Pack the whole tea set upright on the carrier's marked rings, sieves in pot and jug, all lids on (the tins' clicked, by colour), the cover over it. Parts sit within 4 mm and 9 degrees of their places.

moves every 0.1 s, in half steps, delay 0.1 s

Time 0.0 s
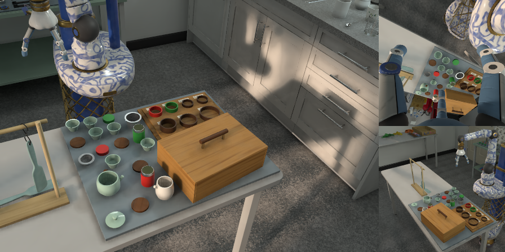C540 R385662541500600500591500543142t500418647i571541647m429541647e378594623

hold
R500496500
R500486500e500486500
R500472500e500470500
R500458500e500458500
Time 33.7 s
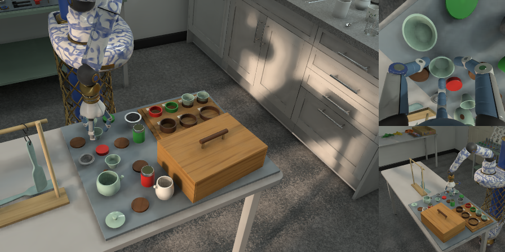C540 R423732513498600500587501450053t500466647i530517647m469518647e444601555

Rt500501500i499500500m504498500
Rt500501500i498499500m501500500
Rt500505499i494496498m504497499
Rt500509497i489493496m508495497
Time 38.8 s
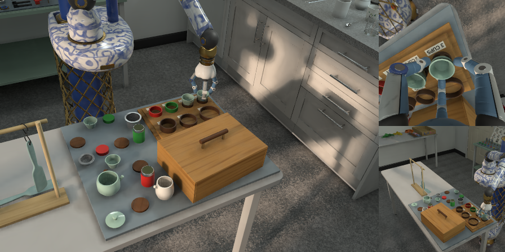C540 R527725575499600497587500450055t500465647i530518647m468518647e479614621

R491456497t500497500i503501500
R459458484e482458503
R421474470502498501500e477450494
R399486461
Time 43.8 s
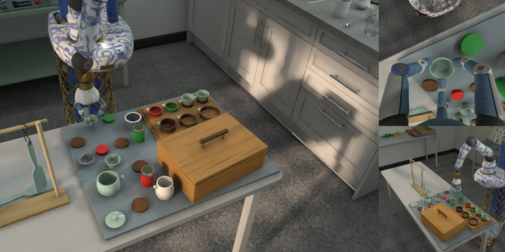C540 R415727530498600500590501457048t500469646i528517646m472517646e434590557

R587458535500492500500e559472576
R601468539500490500500e561480577
R605476541500488500500e557488576
R605480541503488499500e550494573
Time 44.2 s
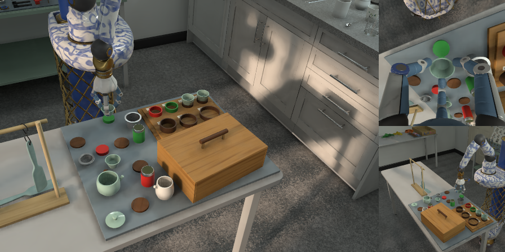C540 R434719536498600499593501464048t500469646i528517646m472516646e444584572

R606484543503488499500e544498571
R606486543500488500500e541502568
R606488541500486500500e538506565
R607490539501486498500e536510562
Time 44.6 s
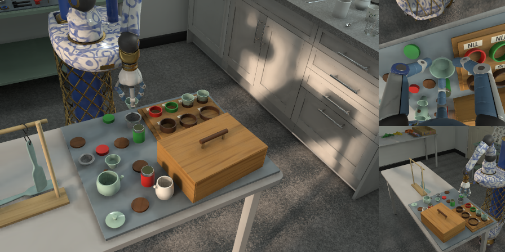C540 R457716545498600499596501472048t500469646i528517646m472516646e454583587

R606492541501486498500
R606492541501486498500
R605494541500488500500
R607496539501488498500e530526550
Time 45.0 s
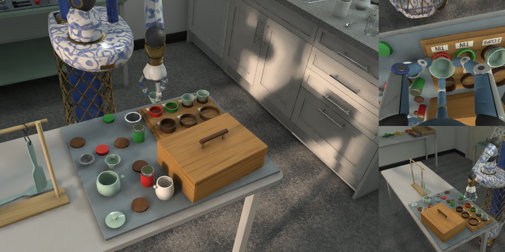C540 R480714554499600499598501482048t500469646i528517646m472516646e462586600

R606498541501490498500
R605500541499490497500
R596502536499492497500
R577506528501494498500
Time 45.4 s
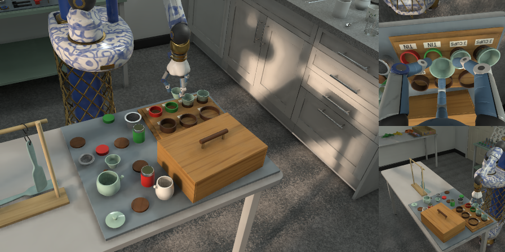C540 R502714562499600499599500490048t500469646i528517646m472516646e468593610

R547506518
R521504507
hold
hold
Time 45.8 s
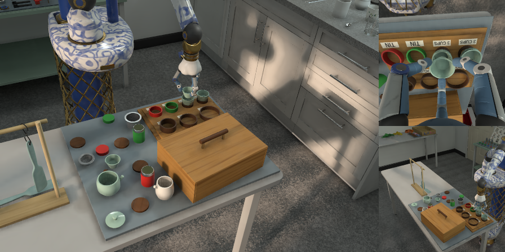C540 R511715566500600499600500491048t500469646i528517646m472516646e472597612

hold
hold
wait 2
R499504502497500501500
R499510504497500503500
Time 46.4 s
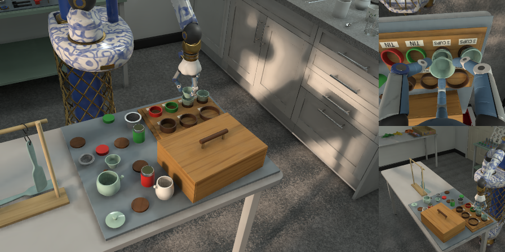C540 R511715565500600499600500491048t500469646i528517646m472516646e472597612

R499524502e514520509
R500534500
R500528500
R498514499
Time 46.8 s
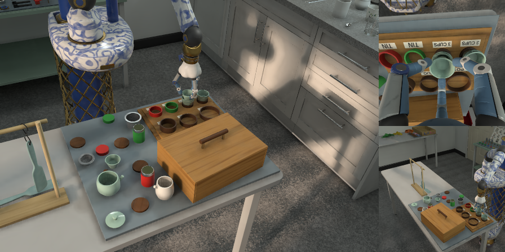C540 R511720566498600498600501491048t500469646i528517646m472516646e474601613

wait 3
R500500500t500504499i496497499m504498499
R500502500t500501500i499500500m501500500
Rt500499500i501500500m499500500
Rt500498500i501501500m499501500
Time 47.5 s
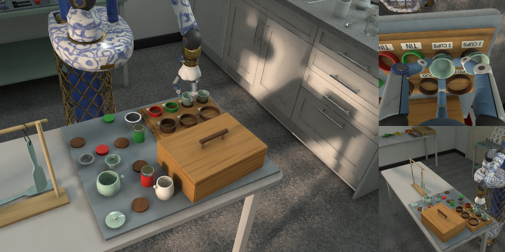C540 R511722566499600498600501491051t500467647i529517647m470517646e475602613

Rt500498500i502501500m498501500
Rt500497500i502501500m498501500
R500498500t500493500i506503500m494503500
R500492500m495503500
R498474499
R493456496
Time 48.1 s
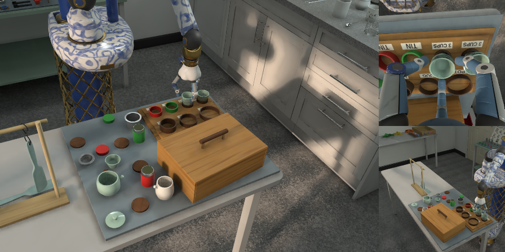C540 R511721566499600498600501491063t500460647i534520647m465520646e474601613

R476450469t500499500
R455456439
R439472417e481478454
R433486409e485488444
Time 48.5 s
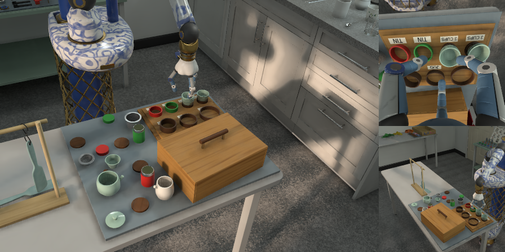C540 R506712559499600498600501491065t500459647i535521647m464521646e470595610

R432496406e485496436
R434502407e486500434
R433504409500500500500e486506432
R432508406e485510430
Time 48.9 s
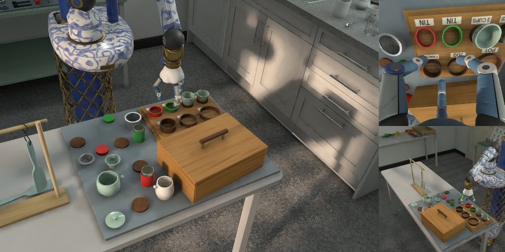C540 R490711538499600499600501491066t500459647i535521647m464521646e466594593

R432510406e481514429
R431512408e479518428
R433514409e479524430
R434514407e475528429
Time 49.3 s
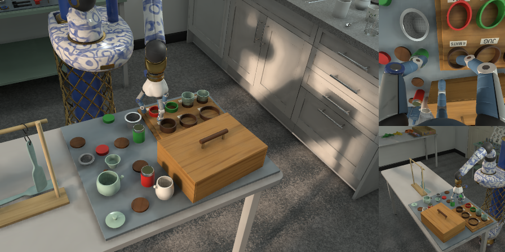C540 R477713520499600499600501491066t500459647i535521647m464521646e463597581

R433516409501500498500e473532428
R433518409
R433520409
R433524410
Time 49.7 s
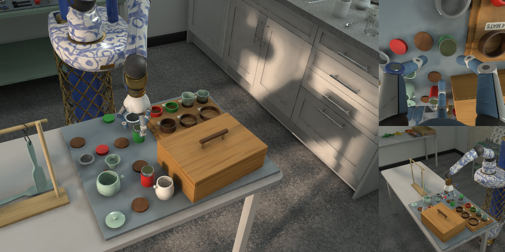C540 R463717501499600500600501492066t500459647i535521647m464521646e457604566

R435528411
R441532417
R454534436
R469532458e480544470
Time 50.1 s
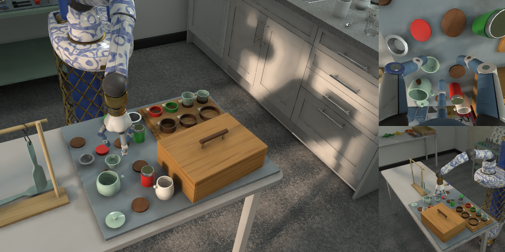C540 R449723483499600501600501492066t500459647i535521647m464521646e448614551

R485520480
hold
hold
hold
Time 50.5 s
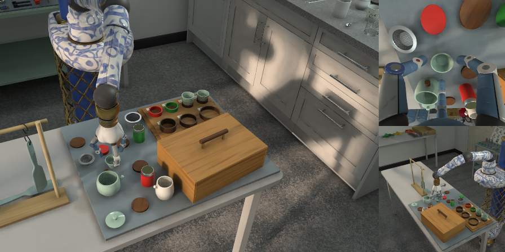C540 R445727477499600500600501492066t500459647i535521647m464521646e445621546

hold
hold
R502516501
R502530501
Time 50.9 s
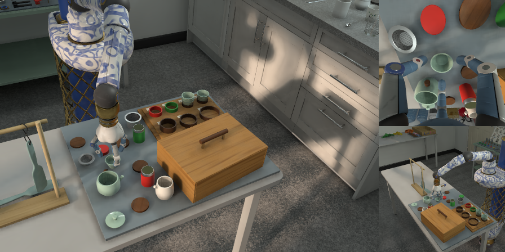C540 R445727477499600500600501492066t500459647i535521647m464521646e445620547

R501526498
R500512500
hold
hold
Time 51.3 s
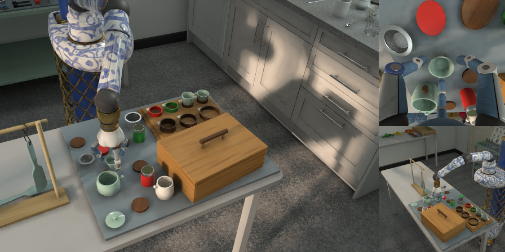C540 R445732477499600500600501492066t500459647i535521647m464521646e445624546

hold
Rt500505500i496497500m504498500
hold
Rt500505500i496497500m504498500
Rt500505500i496498500m504498500
Rt500505500i495498500m504498500
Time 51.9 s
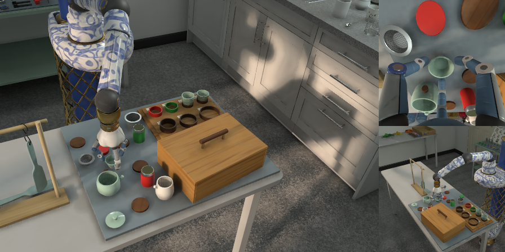C540 R446732477499600500600501492057t500464647i532518647m468519646e445624546

Rt500505500i496498500m504497500
Rt500501500i500499500m504497500
Rt500502500i499499500m500499500
Rt500505498i494496498m504498498
Rt500509497i490494496m508496497
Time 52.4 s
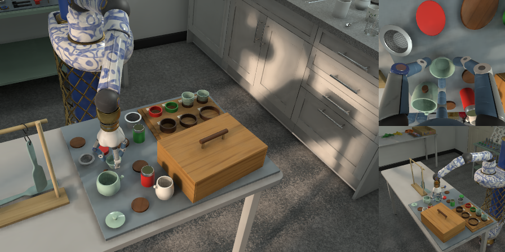C540 R446732477499600500600501492050t500467647i529517647m471517647e445624546

R504490501i490494497
R509472505t500507498
R529462520m508495498
R560462543
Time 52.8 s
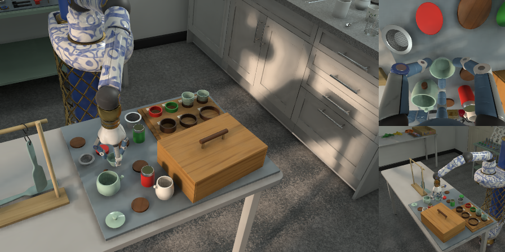C540 R448727479500600500600500492048t500469646i528517646m472517646e447620548

R582468558e550464554
R588472567e552468559
R588476571e550472561
R586480572
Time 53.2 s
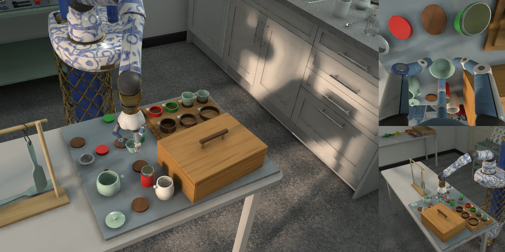C540 R464722490499600499600501492048t500469646i528517646m472516646e455614557

R585482574
R584482578
R581482579
R580484583e533484568
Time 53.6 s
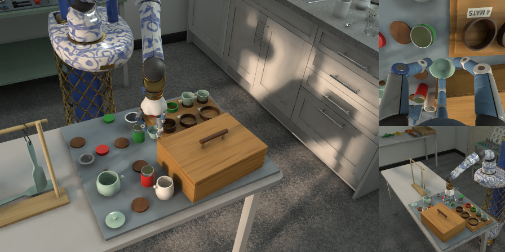C540 R482718506499600499600501491048t500469646i528517646m472516646e463608569

R577486586e532488569
R573486585e527488566
R570486588e521486564
R567488591e519488565
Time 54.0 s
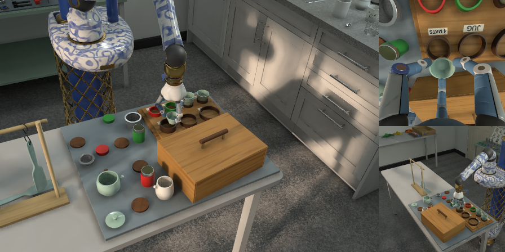C540 R500714526500600499600500491048t500469646i528517646m472516646e471604587

R566490593e516492566
R562490594e513494563
R557492595e511494563
R556492598i492493497m508497498e508496564
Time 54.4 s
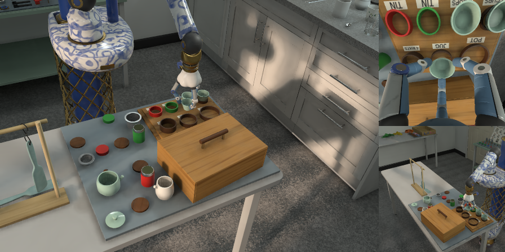C540 R513713546500600499600500491048t500469646i528517646m472516646e474603601

R556496598e508500564
R552500599
R545506593
R536512581
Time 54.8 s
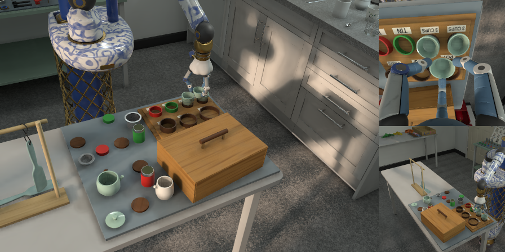C540 R523712565500600499600500491048t500469646i528516646m472517646e475603611

R524514554
R512512527
hold
R500502500i491495497m507495497
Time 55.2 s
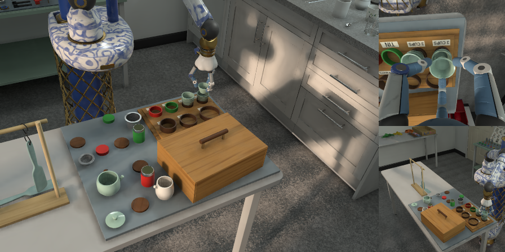C540 R528715574500600499600500491048t500469646i528516646m472517646e476605618

hold
hold
hold
hold
R498504499
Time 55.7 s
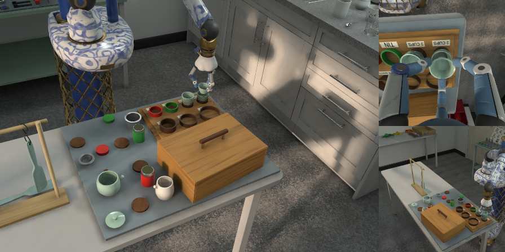C540 R528715574500600499600500492048t500469646i528517646m472516646e476605618

R496514499
R498528499
R500534500
R500526500
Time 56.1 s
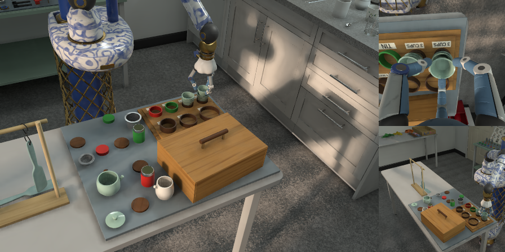C540 R527719574500600499600500492048t500469646i528517646m472516646e477607617

R500512500
R500504500
hold
hold
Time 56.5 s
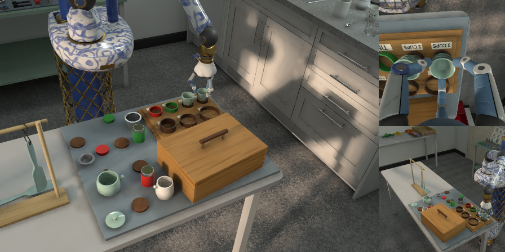C540 R527722574500600499600500492048t500468647i528517646m472516646e478609616

Rt500505499i494495498m506497499
R498502499t500502500i498498500m502499500
Rt500499500i501500500m499500500
Rt500499500i501501500m499501500
Rt500498500i502501500m498501500
Rt500497500i502501500m498501500
R500498500t500496500i503502500m497502500
R500492500t500496500m498501500
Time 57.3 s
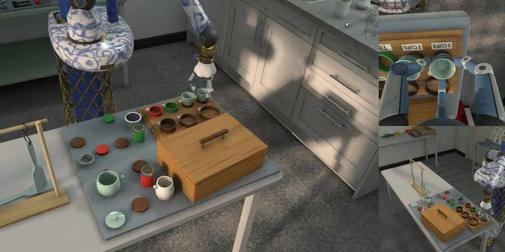C540 R527722574500600499600500492053t500466647i530518647m470518646e478609616

R500474500i502501500e492486510
R493456496e488476511
R468456470m499500501
R442468441
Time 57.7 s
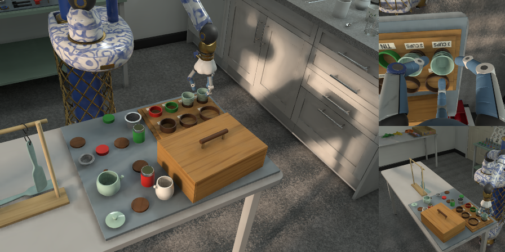C540 R526716573500600499600500492059t500462647i532519647m468519646e475604617

R426482425
R419492421
R419498421e484480453
R419500419e485486451
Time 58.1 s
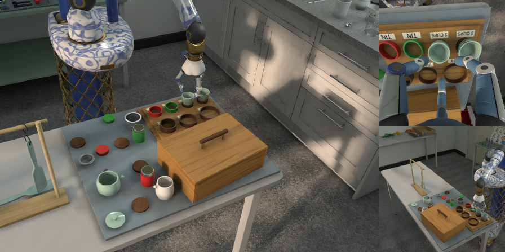C540 R512713560500600499600500491059t500462647i533519647m467519647e472598609

R419502419e484488446
R419504419e482490439
R419506419e480496439
R419508419e480500439
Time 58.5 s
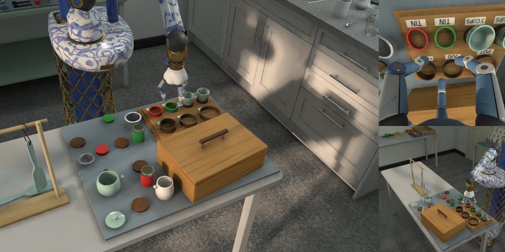C540 R493714540500600499600500492059t500462647i533519647m467519647e467595594

R419508419e479504436
R419510419e477506436
R419512421e475512435
R426514425e474514437
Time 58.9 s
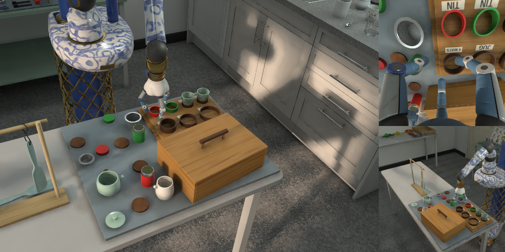C540 R478715526500600500600500491059t500462647i533519647m467519647e464596583

R442514441e481514449
R462514462
R480510483
hold
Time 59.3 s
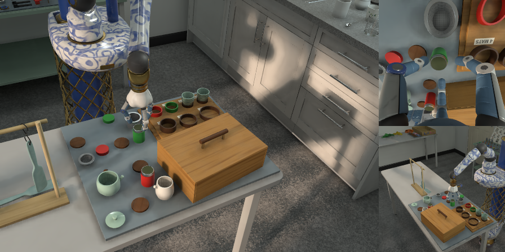C540 R465718513499600500600501491059t500462647i533519647m467519647e459599572

hold
R502498501
hold
hold
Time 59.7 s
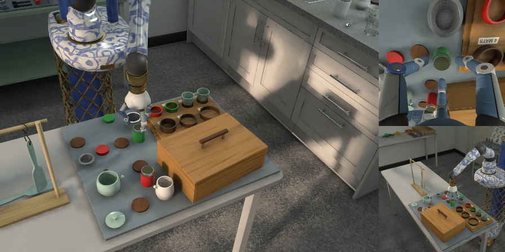C540 R464719512499600499600501491059t500462647i533519647m467519647e459599572

hold
R500518500
R500536500
R500542500
R502536501
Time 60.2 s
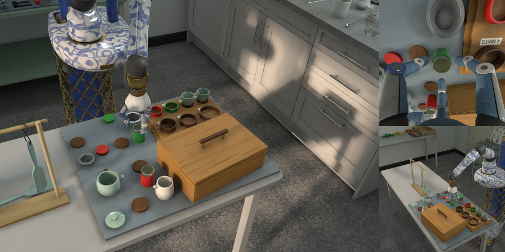C540 R464723512499600500600501491059t500462647i533519647m467519647e460601570

R500522500
hold
hold
hold
